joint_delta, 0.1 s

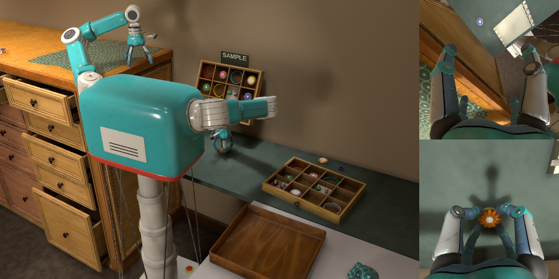R joints 70 34 -88 88 77 -69 39, 444 -125 41, -1 0 -100, 85 52 -1, 34, tips 0 -23 123, 24 0 123, 0 24 123, -23 0 123. L joints 98 75 -60 106 -63 109 -31, 386 289 461, 0 0 -100, 0 -100 0, 126, tips 0 73 123, 73 0 123, 0 -73 123, -73 0 123. Torso joints 536. Base. Camera -1008 -799 1021, 77 40 -50, 45 -89 -2

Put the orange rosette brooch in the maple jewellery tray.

R520574499584518492511485t500510496i485500494m500485494r514500494 L501499500499500501501500 B500500500
